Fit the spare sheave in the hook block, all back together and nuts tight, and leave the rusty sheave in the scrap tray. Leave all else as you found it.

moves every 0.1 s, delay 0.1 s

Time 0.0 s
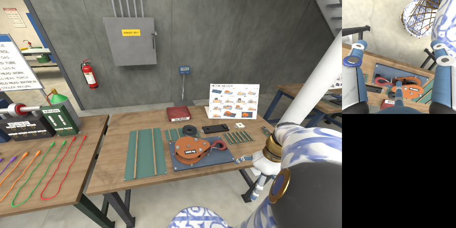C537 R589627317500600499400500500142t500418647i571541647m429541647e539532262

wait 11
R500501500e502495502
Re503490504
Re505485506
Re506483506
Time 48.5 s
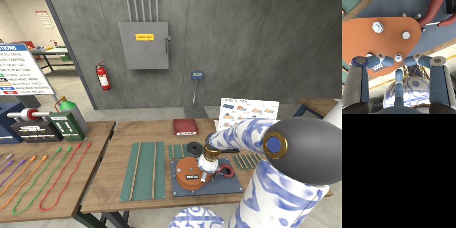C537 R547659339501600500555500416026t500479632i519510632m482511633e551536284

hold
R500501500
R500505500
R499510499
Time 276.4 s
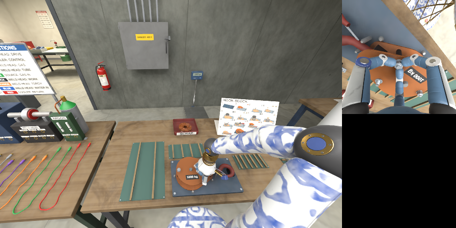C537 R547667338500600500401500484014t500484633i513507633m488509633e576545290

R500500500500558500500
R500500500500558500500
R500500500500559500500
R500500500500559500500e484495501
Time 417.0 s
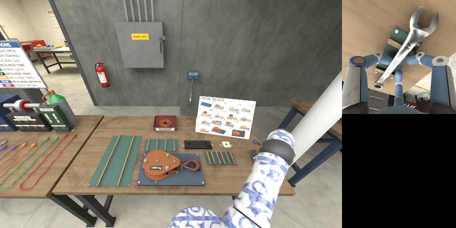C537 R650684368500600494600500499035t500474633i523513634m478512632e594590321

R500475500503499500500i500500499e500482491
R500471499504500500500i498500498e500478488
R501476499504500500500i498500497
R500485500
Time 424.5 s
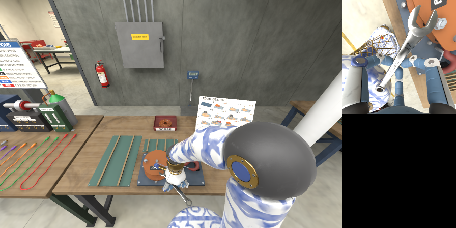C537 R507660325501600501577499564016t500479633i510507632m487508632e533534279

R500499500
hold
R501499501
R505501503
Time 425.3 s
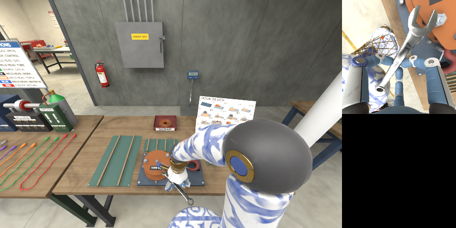C537 R511661327499600499577501563016t500479633i510507632m487508632e534534281

R520509511500502500500
R511510508500501500500
R502509504
R499505501
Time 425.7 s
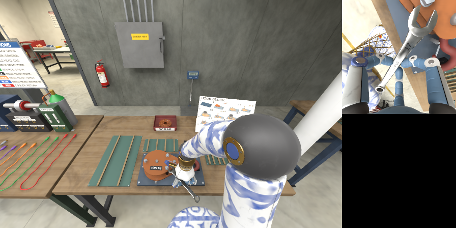C537 R518665331499600499579502562016t500479633i510507632m487508632e535536286

R500502500
hold
Rm500495498
R499499500
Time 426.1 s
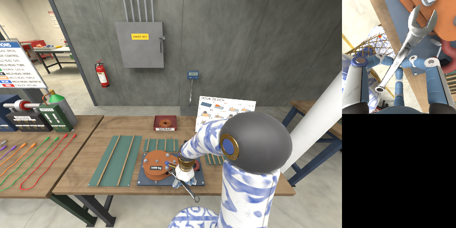C537 R518666331499600499578501562016t500479633i510507632m487508632e535536288

R498499501500501499500
R496499503501501498500t500507497i495496495m505497496
R495500503501501497500
R494500503
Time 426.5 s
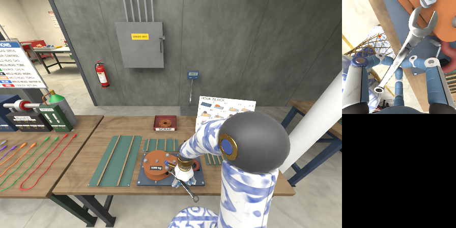C537 R518666332500600500579500561016t500478633i509507632m487507631e534536288

R495499503
R495499503i498494498m502497499
R494499504i497495497m503496498e501501505
R494500505e501501505
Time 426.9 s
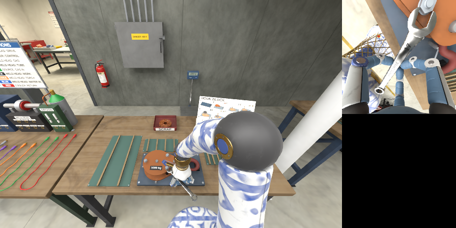C537 R516666333502600500579498561014t500479633i508508630m490508630e532537290

R494500506e500502504
R501499500i501495499e500500498
hold
hold
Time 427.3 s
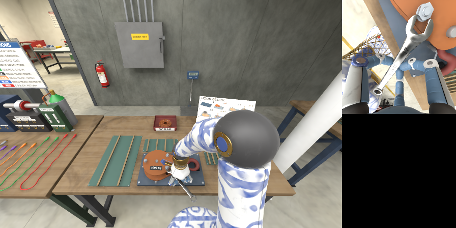C537 R515666333502600500579498561012t500479633i505508629m490508630e533537290

hold
hold
hold
R504499498
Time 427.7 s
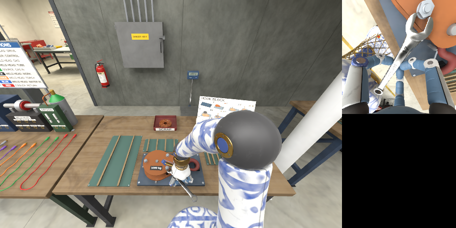C537 R515667333502600500579498561012t500479633i506507629m491508630e533537290

R507499496
R508498494
R507498494
hold
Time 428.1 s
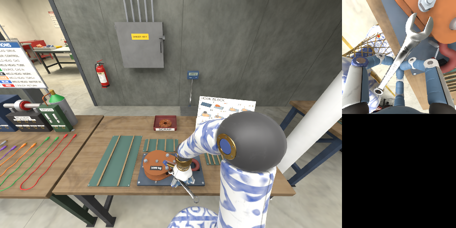C537 R517666332502600500579498561012t500479633i506507629m491508630e534536288

hold
R501500500
hold
R500498500
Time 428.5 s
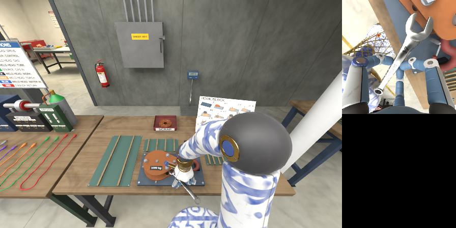C537 R518666331502600500579498561012t500479633i506507629m491508630e534536287

R500493500
R500488500
R502482501
R505479504500501499500
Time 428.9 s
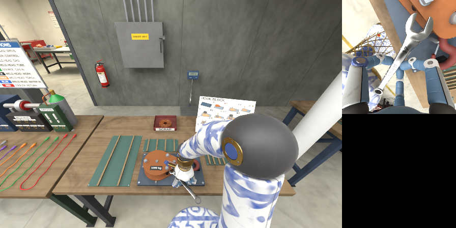C537 R519664331502600500579498561012t500479633i506507629m491508630e535535285

R517484513500503499500
R531493522500505500500
R541498529500507500500
R545499533500508500500
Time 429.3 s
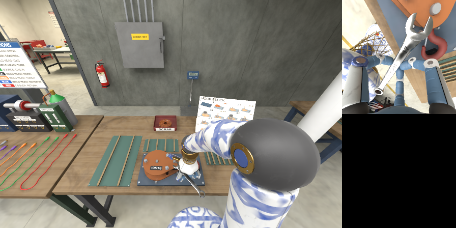C537 R526657336502600500582498558012t500479633i506507629m491508630e537534282

R547500534500508500500
R548500534501508500500
R548500532501508499500
R549499531501508499500
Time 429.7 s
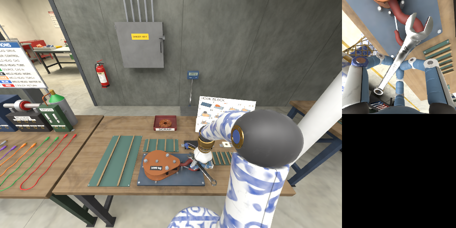C537 R545657350502600500588499548012t500479633i506507629m491508630e542537292

R550499528501508499500
R552500525501508500500
R554500521501508500500
R555500518501508499500
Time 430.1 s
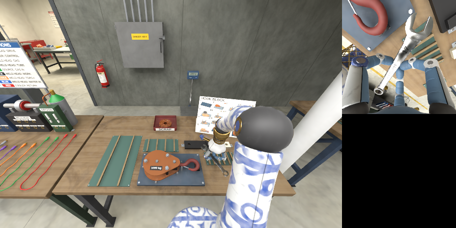C537 R567657362502600500593499537012t500479633i506507629m491508630e549542302

R557499513501508499500
R557499510501508500500e527514511
R557499506501508500500
R558500503501508500500
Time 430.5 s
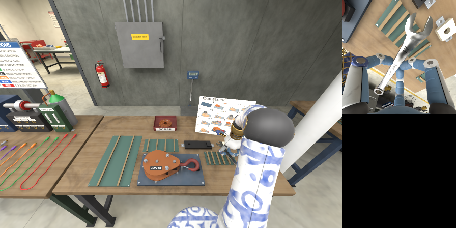C537 R591657368501600500597499525012t500479633i506507629m491508630e559548308

R558500502500508500500
R558500501500508500500
R559500501501508500500
R557499501501508500500
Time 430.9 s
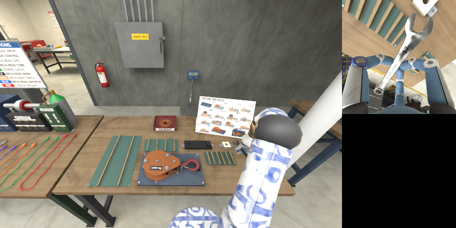C537 R616658369500600499599500513012t500479633i506507629m491508630e571556312

R557501500500508500500
R555504501501508500500
R545515501501506500500
R532525500501504499500
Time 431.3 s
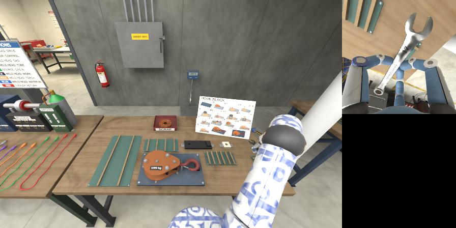C537 R641658369499600500600501501012t500479633i506507629m491508630e585570316

R518531501
R507532501500501499500
R501532500
R500531500
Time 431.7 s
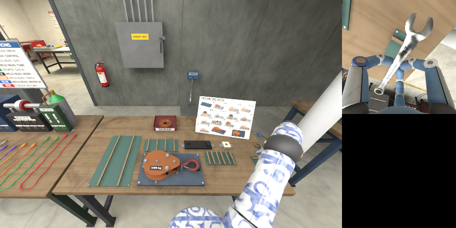C537 R650671369499600500600501498012t500479633i506507629m491508630e592582318

R500526500
R500520500
R499514500
R499508500i499496499
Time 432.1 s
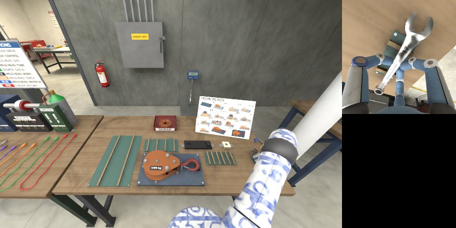C537 R650682369500600500600500497012t500479633i506507629m491508630e594587320

R500504500
hold
hold
Rt500505497i500497499m501497499
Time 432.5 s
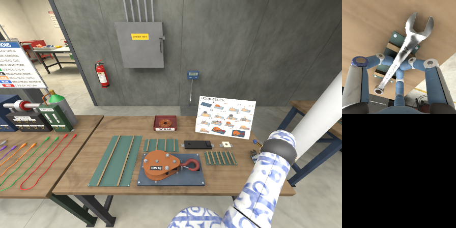C537 R650685369500600500600500498012t500479633i506507629m491508630e594588320

Rt500502499i500499500m500499500
Rt500499500i501500500m499500500
Rt500499500i501501500m499501500
Rt500498500i502501500m498501500
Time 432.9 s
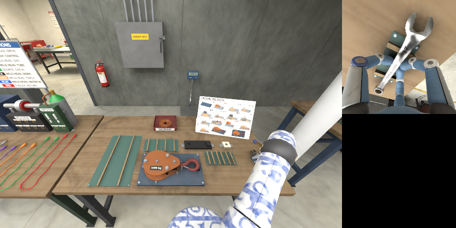C537 R650685369500600500600500498014t500478634i506508630m491508630e594588320

Rt500498500i503501500m497501500
Rt500495499i508503500m493503500
Ri512504502m491503501
Rt500499499i511503503m492503502
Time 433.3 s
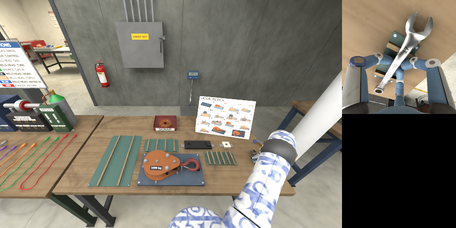C537 R650685369500600500600500498020t500474634i509510629m487510630e594588320

Rt500502500i508502503
Ri505501502m497501501
Rt500502500i505501502
Ri505501502
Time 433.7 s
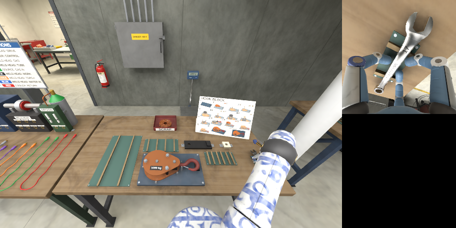C537 R650685369500600500600500498032t500474633i518512631m479513632e594588320

Ri506501502
hold
Ri506501503
Ri506501503
R499500501
R499495501i506501503
R500488501i507501503
R500478501i505501502
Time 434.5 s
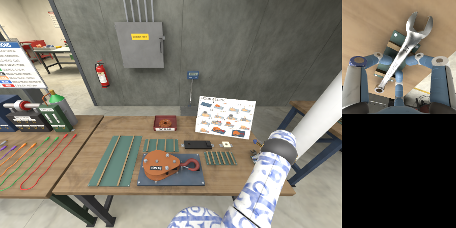C537 R650684369500600500600500497033t500475633i521512633m479513632e594587320

R500472500i498500499
R500474500i496500498
R500480500
R500490499
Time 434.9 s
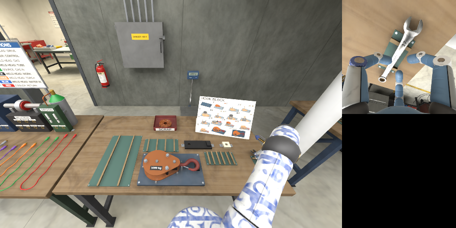C537 R650674369500600500600500498035t500475633i524513633m479513632e592583319

hold
R500499500
hold
R500501500
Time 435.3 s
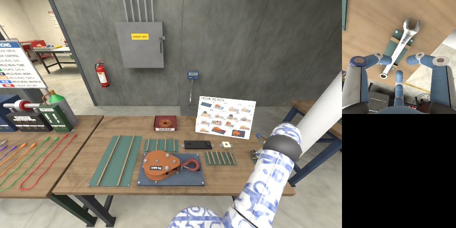C537 R650671369500600500600500497034t500475633i522513633m479513632e592581318

R500507498
R500514497
R500519495500499500500
R501522495
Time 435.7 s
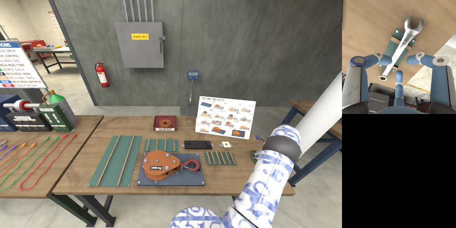C537 R650675368500600500600500498034t500475633i522513633m479513632e592582319

R501520496501499500500
R500515499
R500511500
R499509500
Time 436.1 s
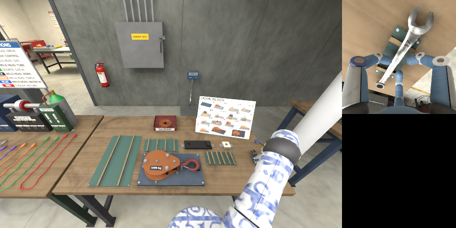C537 R650683367500600500600500499034t500475633i522513633m479513632e594585319

R500506500
hold
hold
Rt500502500i498499501m502498501
Rt500505500i496498501m504497501
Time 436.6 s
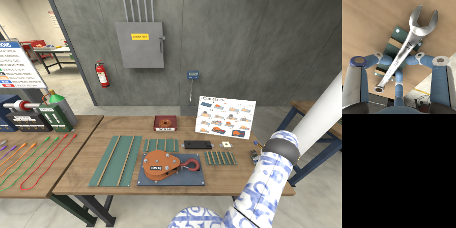C537 R650685367500600501600500499034t500475633i522513632m479513632e594586319

Ri496497500m504497500
Rt500499500i495497500m505497500
Ri495497500m505497500
Ri495497500
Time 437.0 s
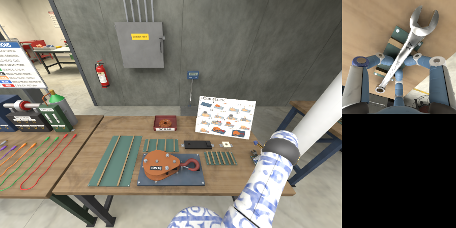C537 R650685367500600501600500499025t500477633i517510633m483510633e594586319

Ri495497499m505497499
Ri495497499m505497499
Ri495497500m505497500
Ri496497500m499500500
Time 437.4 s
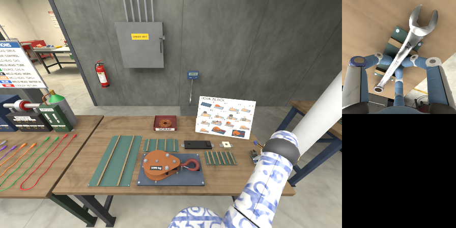C537 R650685367500600500600500499019t500475633i512507633m489507633e594586319

Ri495497500
Ri495496499
Ri495496499
Rt500504499i498498498m502499499
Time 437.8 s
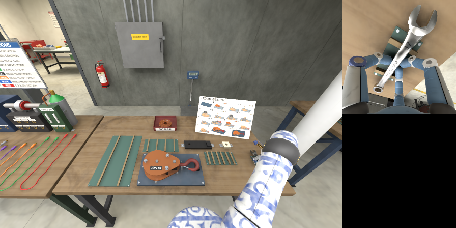C537 R650685367500600500600500499017t500475633i508506634m487507633e594586319

Rt500507498i496497496m505497497
Rt500507497i496496495m506497497
hold
Rm502498498
Rm501498499
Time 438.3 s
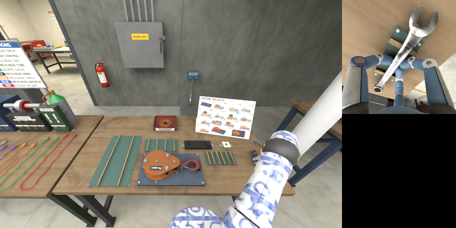C537 R650685367500600500600500499012t500477633i506506633m491506631e594586319

hold
hold
R500494500t500507497i495494496m503496498
R500487500t500507496i495493495m503496497
R499481500
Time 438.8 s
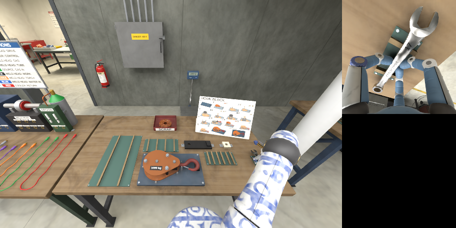C537 R650683367500600501600500499012t500477633i506506632m491506631e594586319

R499478500
R500476500
R500477499m503497498
R500477499i496493495
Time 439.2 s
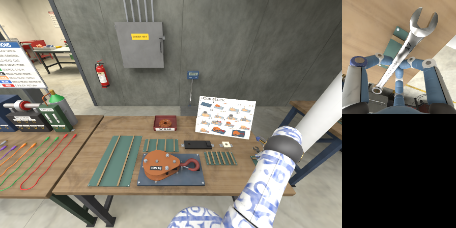C537 R650674367500600501600500499012t500477633i505506632m491506631e592581318

R500476500
R500476500
R498477500499499500500
R487481500499498500500
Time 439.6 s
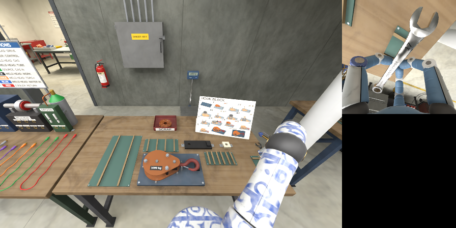C537 R650664367500600500600500499012t500477633i505506632m491506631e591577316

R473487499500496500500e486475493
R458492499500494500500
R448496499500493501500
R443498499499493501500
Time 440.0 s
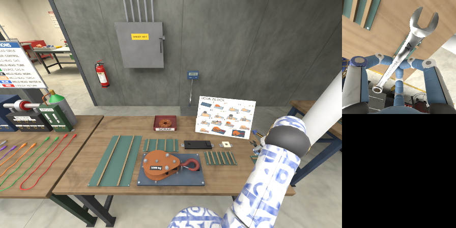C537 R637659367501600501600499506012t500477633i505506632m491506631e584567314

R442499499499492500500
R442498498500492500500t500508496i497492496m502497499
R442498497500492501500
R443498495499492501500
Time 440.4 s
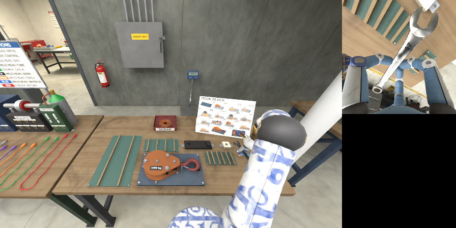C537 R612659366501600501598499518012t500477633i506506632m491506631e571555310

R443499494499492501500
R443499491499492501500
R443499488499492501500
R445499486500492501500
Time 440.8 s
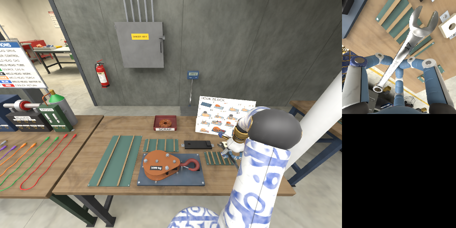C537 R587659363500600500596500529012t500477633i506506632m491506631e559547306

R446499484500492500500
R446499481499493500500
R446499478499493501500
R448500476499493501500
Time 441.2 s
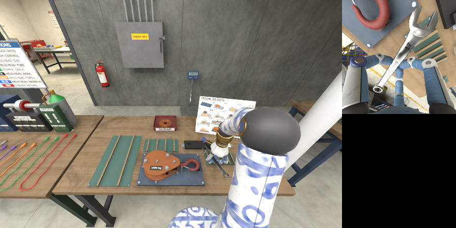C537 R564659356501600500592499540012t500477633i506506632m491506631e549541299

R449500474500493501500
R450500473500493501500
R450500471499493501500t500508495m501497499
R451501471499493501500
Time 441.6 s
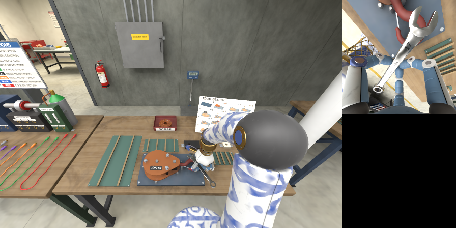C537 R542659345500600501587499550012t500477633i506506632m491506632e542537290

R451501471499493501500
R451500472499493500500
R453500473499493500500
R460500477499494501500
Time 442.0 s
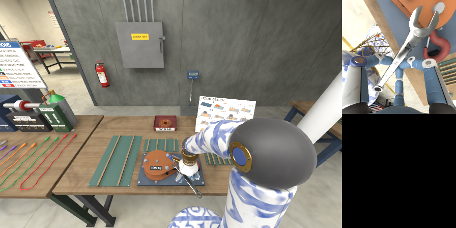C537 R521659333501600500581499558012t500477633i506506632m491506632e536534282

R468500481499496501500
R478500488500497501500
R485500493
R493499497
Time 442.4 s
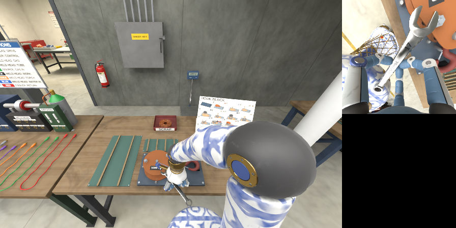C537 R508660325501600501577499563012t500477633i506506632m491506632e533534279

R498499499499500501500
hold
hold
R504500502
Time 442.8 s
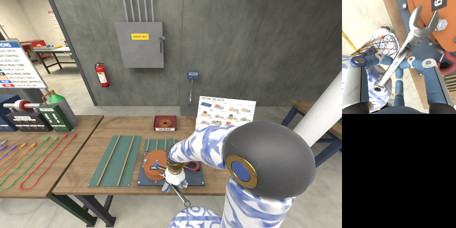C537 R507659325500600500577500563012t500477633i506506632m491506632e533534279

R508501504499500501500
R513503507499500502500
R517504510499500502500i497492496m500496498
R519504510499499502500
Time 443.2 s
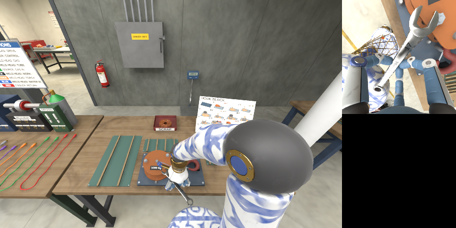C537 R511661327498600499577502564012t500477633i506506633m491506632e534534281

R519504510499500502500
R517506510499500501500
R513508509499500501500
R507509506
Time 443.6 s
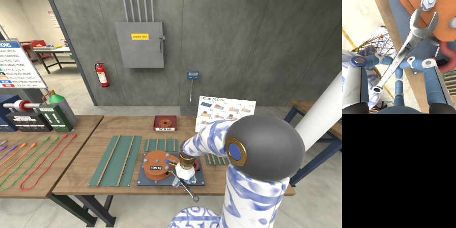C537 R518663331496600497577505564012t500477633i506506633m491506631e536535285

R501507502
R499504500
hold
hold
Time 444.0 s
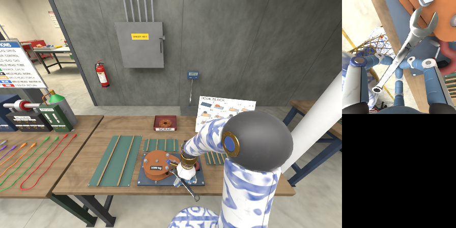C537 R519666332495600497577506564012t500477633i506506633m491506631e536536289

hold
R499500501
R497500502502499499500
R495501502502499498500
R495500502502500498500
